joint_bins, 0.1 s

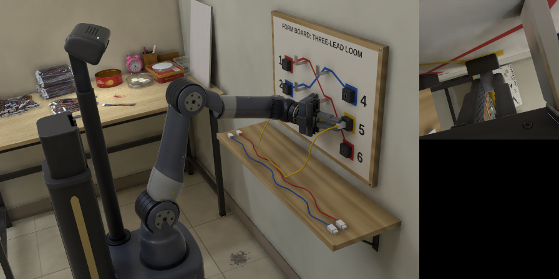R joints -7 28 79 -94 74 17, 600 -152 220, 39 -92 0, 0 0 100, 15. Torso joints 193. Base. Camera -173 -1193 844, 30 84 -45, 92 -38 -9

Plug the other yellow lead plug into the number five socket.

128 126 131 128 128 129 0 128 128 128 128
